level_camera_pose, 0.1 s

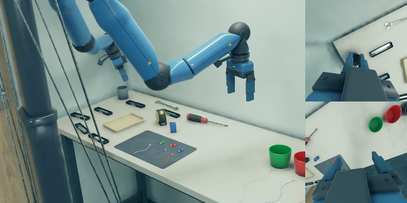R 263 593 1492, 0 100 0, 49 0 -87, 94. L -214 741 2228, 28 96 4, 13 0 -99, 21. Base. Camera 1654, -3 37 93, 100 9 0
R566648623500600500549500413094 L447685807528596504513500401021 B500500500

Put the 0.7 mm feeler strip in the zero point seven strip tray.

L447689807528596504513500401021
